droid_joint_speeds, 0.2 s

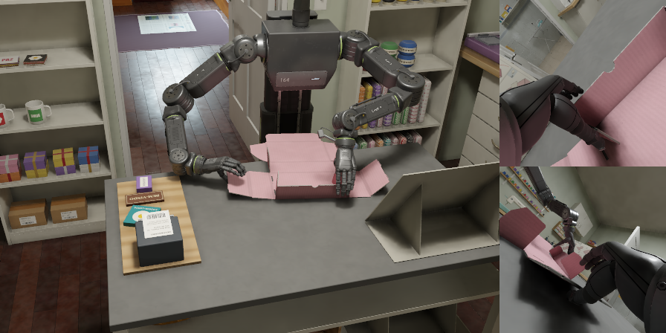R joints 11 58 -28 79 160 -63 -111, 470 -281 42, 32 73 -60, 24 55 80, 50, tips 13 8 104, 18 71 105, 3 71 105, -10 71 102, -23 73 92. L joints 77 27 -92 94 44 -65 67, 577 35 62, 0 1 -100, -98 20 0, 81, tips 13 11 103, 18 -86 105, 3 -89 106, -11 -90 102, -23 -85 87. Torso joints 746. Base. Camera 1923 -443 975, -85 12 -52, 13 99 1

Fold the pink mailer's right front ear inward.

[0.00, 0.00, 0.00, 0.00, 0.00, 0.00, 0.00, 0.39, 0.000, 0.000, 0.000, 0.000, 0.000, 0.000, 0.000, 0.000, 0.000, 0.000, 0.000, 0.000, 0.000, 0.000, 0.000, 0.00, 0.08, -0.02, 0.12, 0.00, 0.02, -0.08, 0.00, 0.000, 0.000, 0.000, 0.000, 0.000, 0.000, 0.000, 0.000, 0.000, 0.000, 0.000, 0.000, 0.000, 0.000, 0.000, 0.000, 0.000, 0.000, 0.00]
